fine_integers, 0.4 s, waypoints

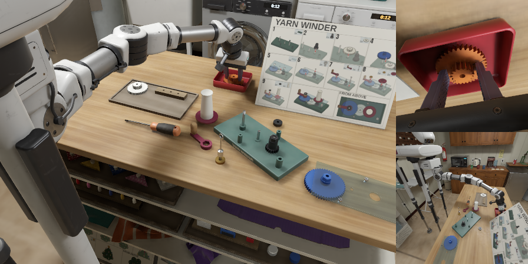R 981 -170 850, 34 0 -94, 0 100 0, 42. Base. Camera -60 -451 1470, 71 29 -64, 37 -93 -1
98089,-17044,85047,-23,27967,57,4192,0,0,0

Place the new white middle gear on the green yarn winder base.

98032,-16902,86730,90,27936,93,4215,-16,27,-1
